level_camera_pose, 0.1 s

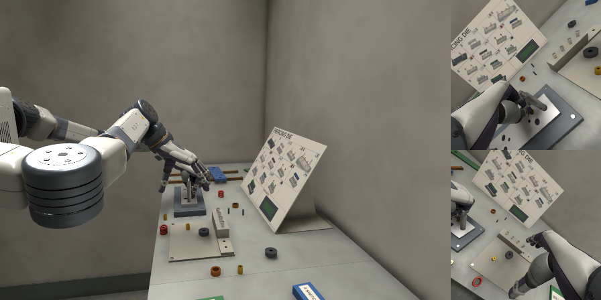R -115 267 733, 0 100 0, 97 0 25, 96, tips 15 -12 123, 21 106 124, 4 106 125, -13 107 122, -28 104 102. L -117 377 959, 4 100 0, -100 4 1, 0, tips 8 -46 124, 18 -48 125, 6 -44 66, -10 -42 58, -22 -41 53. Base. Camera 1209, 0 22 98, 100 0 0
R471567433500600500597500525096t500500500i500500500m500500500r500500500l500500500 L471594490504600500400504501000t500500500i500500500m500500500r500500500l500500500 B500500500

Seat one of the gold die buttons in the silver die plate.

L470590489504600500400504501007t507516501i497483501m500500504r501502506l501501506
